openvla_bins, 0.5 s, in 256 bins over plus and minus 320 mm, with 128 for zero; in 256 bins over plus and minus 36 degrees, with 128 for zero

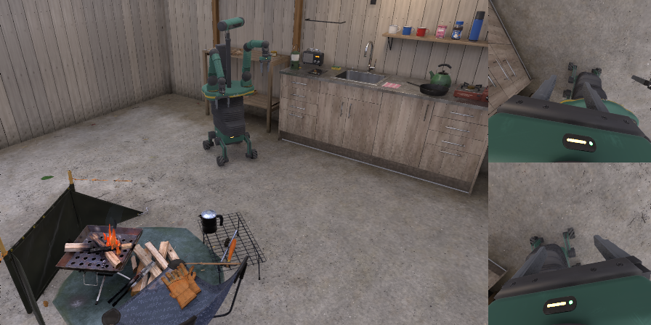R -216 -559 3720, 0 88 47, -91 20 -37, 110. L 209 -924 3738, 0 88 47, -92 18 -35, 62. Base. Camera 2005, 0 -88 -47

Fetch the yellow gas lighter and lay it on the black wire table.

128 128 128 128 128 128 255 128 128 128 128 128 128 144 122 128 129
